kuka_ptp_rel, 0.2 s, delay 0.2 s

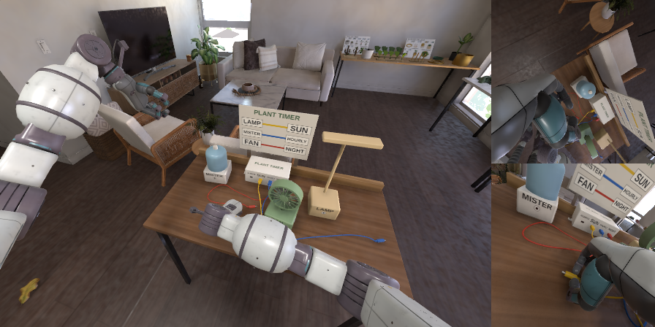R joints 44 13 -71 96 -3 -96 96, 590 103 -2, 9 5 -99, 88 -47 6, 1, tips 24 41 132, 27 72 135, 9 54 93. L joints 66 44 -25 78 83 -104 101, 761 331 433, -2 -92 -40, -27 -38 89, 9, tips 24 -37 134, 26 -80 135, 8 -54 93. Torso joints 562. Base. Camera 119 6 751, 75 5 -66, 7 -100 0

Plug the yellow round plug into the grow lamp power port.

R: GRIP(0.0)
R: SET_thumb({thumb_x 1.6, thumb_y 10.4, thumb_z -5.9})
R: SET_index({index_x 2.3, index_y -10.5, index_z -6.5})
R: SET_middle({middle_x 0.0, middle_y -0.3, middle_z -3.8})
L: PTP_REL {A1 -0.01, A2 0.01, A3 0.00, A4 0.05, A5 0.00, A6 0.00, A7 0.03}
L: GRIP(8.7)
